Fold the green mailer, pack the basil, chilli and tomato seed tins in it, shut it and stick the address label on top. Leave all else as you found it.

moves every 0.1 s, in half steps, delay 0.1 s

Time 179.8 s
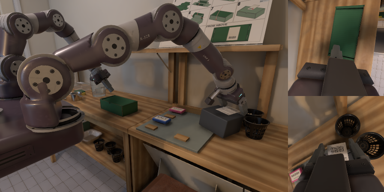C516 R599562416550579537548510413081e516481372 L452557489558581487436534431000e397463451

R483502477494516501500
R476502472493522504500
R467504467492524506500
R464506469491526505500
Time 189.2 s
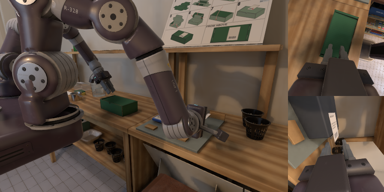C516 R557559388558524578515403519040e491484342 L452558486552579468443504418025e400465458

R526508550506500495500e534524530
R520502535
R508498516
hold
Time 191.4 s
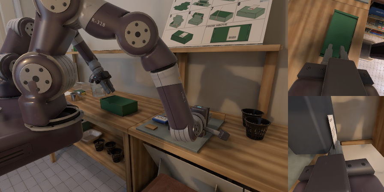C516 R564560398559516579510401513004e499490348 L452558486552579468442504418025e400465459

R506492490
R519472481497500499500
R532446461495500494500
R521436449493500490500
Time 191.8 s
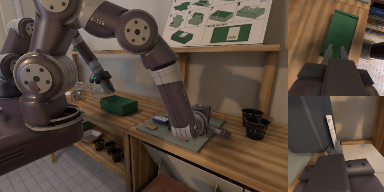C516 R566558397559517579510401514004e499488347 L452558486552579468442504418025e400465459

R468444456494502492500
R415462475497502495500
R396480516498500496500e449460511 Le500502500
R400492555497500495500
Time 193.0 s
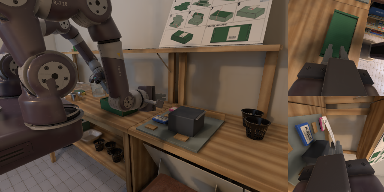C516 R523546418566517573499403524004e468471364 L452558486552579468442504418025e400465459

R414498581495502494500
R412502582496502493500
R413504584497502495500
R416508585497500495500
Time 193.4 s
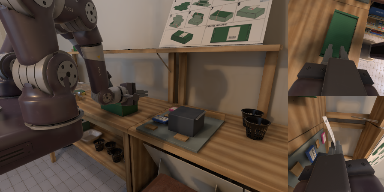C516 R504547437570517570495404528004e455473376 L452558486552579468442504418025e400465458

R418512586496498493500
R421514582496498493500
R434512568499498494500
R449510554499498494500
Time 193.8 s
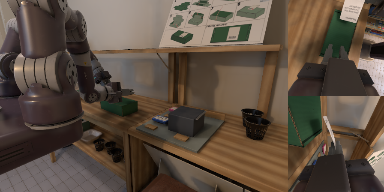C516 R486549456571515569491405530004e444479388 L452558486552579468443504418025e400465458

R473504530
hold
hold
Re499480532
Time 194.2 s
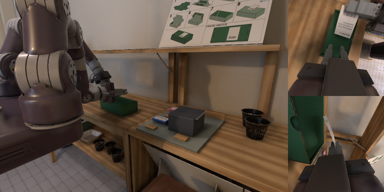C516 R476551466571513569487406531004e439483393 L452558486552579468442504418025e400465458

hold
hold
Re499490516
Re498492517 Le499500498
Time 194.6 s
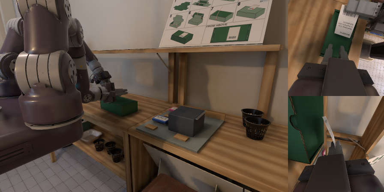C516 R476551466571513569487406531004e439482395 L452558486552579468442504418025e400465459

hold
hold
R498518501495500494500 L517502480
R497538506491498487500 L532504463
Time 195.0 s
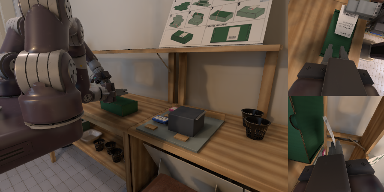C516 R476551466571513569487406531004e439481397 L452558486552579468442505418025e400465458

R496544505491498482500 L540506456
R496540500491496482500 L541508458
R497522499494496489500 L533516465
L525522474
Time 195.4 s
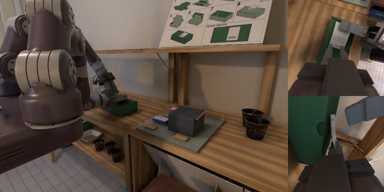C516 R476560467572509569476410537004e437491402 L460560478551580468442504418025e405464455

L514520484
R501498497 L503516494
L499514498
L500512500
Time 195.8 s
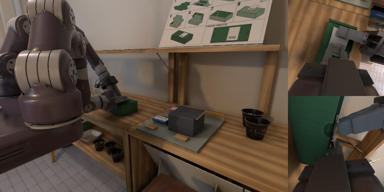C516 R476561467571509570474411538004e438492402 L463565474551579468442504418025e408467454

hold
R501500497498500501500
R501500497
hold
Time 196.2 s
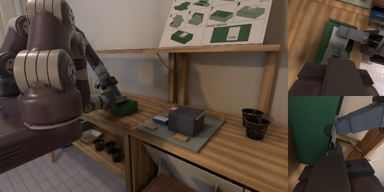C516 R476561467572508569474411537004e438492402 L463565475552579467442504418025e408468455

R501500497498500501510
hold
hold
hold
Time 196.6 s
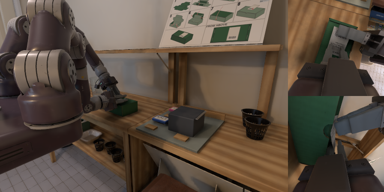C516 R476560467572508569474411538014e437492402 L463565475552579467442504418025e408468455

R502502495
R510498488496502505500
R519494481492504506500
R524490476489506510500
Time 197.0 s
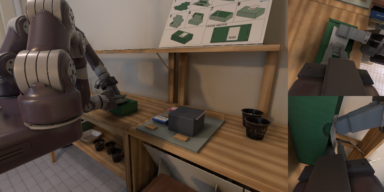C516 R476560467572509569474411538014e438491402 L463565475552579467442504418025e408468455

R525486478489510517500
R519478485488514529500 L501510497
R509476495489516540500 L500506500
R496484509491514548500 L494490505
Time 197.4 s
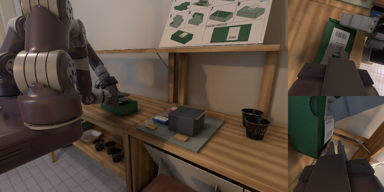C516 R480558462574522564486412546014e441480398 L463565475552579467442504418025e408468455

R487492523496512549500 L483472516
R481498533501508549500 L467472531
R479502533504506547500 L455488539
R484510531504504538500 L462506536
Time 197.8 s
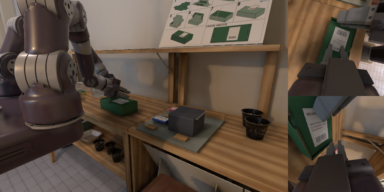C516 R479556466567549556521416549014e444469395 L461562478552579468443504418025e405465455

R492520529502502530500 L476514524
R501524520502500517500 L489518510
R507522510501500506500 L496516502
R504518500 L498514496
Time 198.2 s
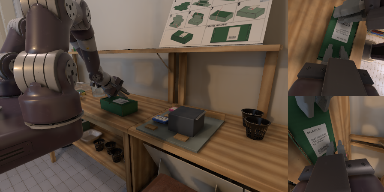C516 R477559473553564556544423547014e446469397 L453563484552579468442504418025e402468459

R501514497 L500512496
hold
hold
R486506482
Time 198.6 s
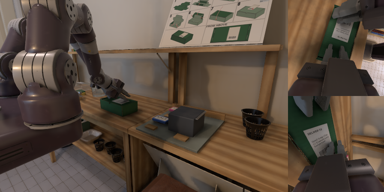C516 R478562474553564556544423546014e447471399 L453565485552579468442505418025e402469460

R470506464
R460506453e476494476
R462504457e478494475
R478492489
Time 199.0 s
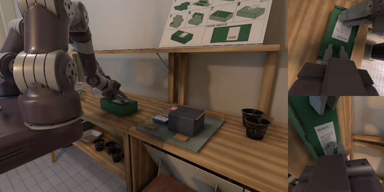C516 R473562469553563557544423546014e444470395 L453565485552579468442504418025e402470460

R494482523
R506484546
R513492554
R512502545
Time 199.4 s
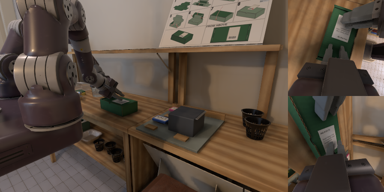C516 R470560471552564556544423547014e443469396 L453565485552579468442505418025e402470460

R509510529
R506512515
R501510502
R485506481
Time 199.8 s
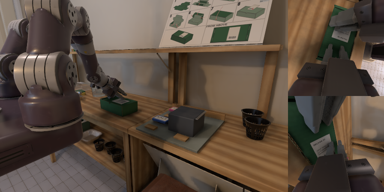C516 R472562479552565556545424547014e444473401 L453565485552579468443505418025e402470460

R470506464
R461508455
R463504459
R476494488
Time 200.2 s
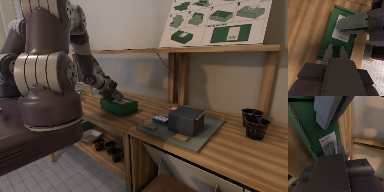C516 R468562475553564556544423546014e441472399 L453565485552579468443504418025e402470460

R493482522
R506482546
R513492554
R512504545
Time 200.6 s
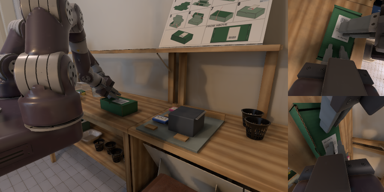C516 R464560475553564556544423546014e440471400 L453565485552579468443505418025e402470460

R510510528
R506512512
R498512501
R484506483
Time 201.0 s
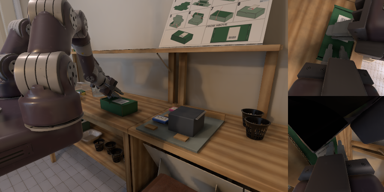C516 R467562484553565555545424547014e441475405 L453565485552579468443504418025e402470460

R468506465
R461506455e477494474 Le504506503
R461502455
R476482463
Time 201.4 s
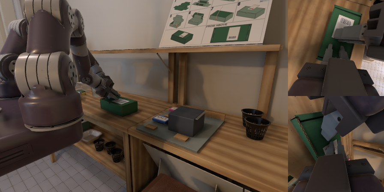C516 R461563479553564556544423546014e438474401 L453565485552579468442504418025e402470460

R491456471 L501508497
R504442460 L499488498
R513438443e506468472 L496464502e495470494
R515440438e512444442 L490448507
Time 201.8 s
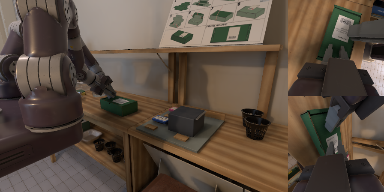C516 R458557472552564556544423546014e437466394 L453565485552579468442504418025e402469460

R515448442500500500500 L483452511
R510470463 L488470506
R504490487
hold
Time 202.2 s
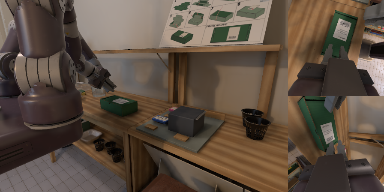C516 R461545460552564556544423546014e439456383 L451555487552579468443505418025e400462459

hold
hold
hold
L500498496
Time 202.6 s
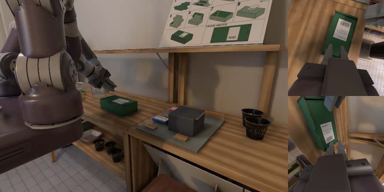C516 R461545460552564556544423547014e439456383 L451555487552579468442504418025e400462460

R503498496 L500496496
hold
hold
hold
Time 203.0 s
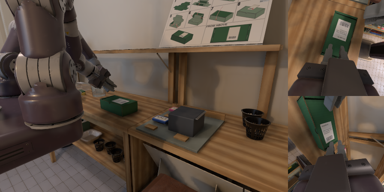C516 R462545460553564556544423547014e439456383 L451555487552579468442504418025e400461459

R513488468497500504540 L475484500498482501540
R528476438492500506540 L449470502496460500540
R538466417491500509540 L432460499496446500540
R541464411489500510540 L426458500496442500529
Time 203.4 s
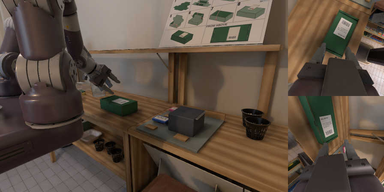C516 R465543454551567554546426549054e442451378 L445552487556579474455503411065e395457456

R537468420489500508500 L431462502496448502500
R530476437490502507500 L447472503496460502500
R518486466 L471486501498478501500
hold
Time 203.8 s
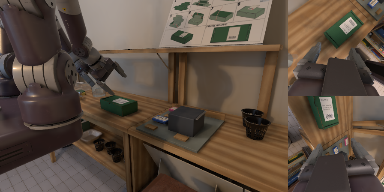C516 R472535437545574550551433554094e447442363 L430544488562578496494500400094e385447446

hold
hold
hold
hold
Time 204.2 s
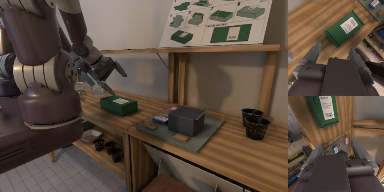C516 R473535436546574549551433554094e447441362 L430544488562579497495500400094e384446445

hold
hold
hold
hold
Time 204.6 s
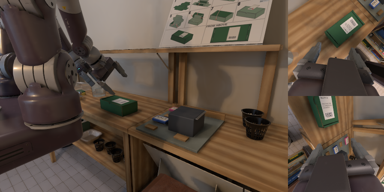C516 R473535436546574549551433554094e447441362 L430544488562579497494500400094e384446445

hold
hold
hold
hold
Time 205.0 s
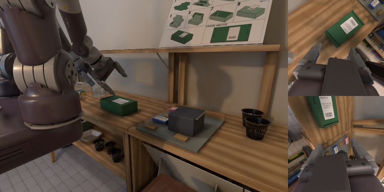C516 R473535436546574549551433554094e447441362 L430544488562579497494500400094e384446445

done
